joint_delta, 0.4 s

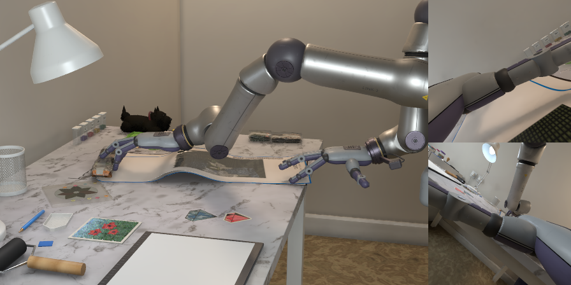R joints -68 78 114 31 -63 -10, 334 275 716, 35 32 -88, 66 58 47, 106, tips 134 1 35, 29 123 134, 6 158 122, -21 151 116. L joints 28 63 76 -157 39 152, 733 514 729, 39 25 -88, -68 -57 -46, 106, tips 134 -2 35, 28 -108 138, 6 -146 129, -16 -103 134. Camera -645 1591 1284, 69 -68 -26, -70 -71 0

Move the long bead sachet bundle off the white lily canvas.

R502500496501521490500t500500500i499492504m500500500r500500500 L500501497503493498499t499501500i500500500m500503502r500500500
